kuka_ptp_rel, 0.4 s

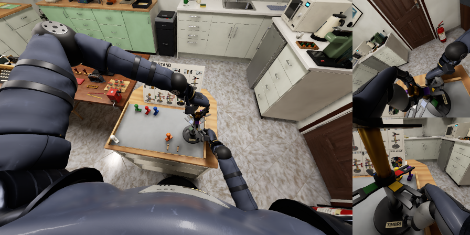R joints -14 12 -18 106 5 -36 55, 444 -94 29, 22 58 -78, 94 -34 1, 20, tips 17 23 124, 16 72 125, 6 44 73, -10 41 65, -21 40 59. L joints 101 21 -118 108 77 -30 26, 455 -51 242, 0 0 -100, -35 94 0, 22, tips 15 -28 124, 24 -65 125, 6 -65 125, -10 -42 56, -22 -42 51. Torso joints 878. Base. Head 8 57. Camera 118 9 716, 54 8 -84, 14 -99 0

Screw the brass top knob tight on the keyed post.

R: PTP_REL {A1 0.18, A2 0.00, A3 -0.09, A4 -1.48, A5 0.15, A6 1.31, A7 -0.08}
R: GRIP(24.0)
L: PTP_REL {A1 -14.55, A2 1.77, A3 16.92, A4 -10.72, A5 23.81, A6 -16.48, A7 -52.05}
L: GRIP(7.0)
SET_torso({t1 7.0})
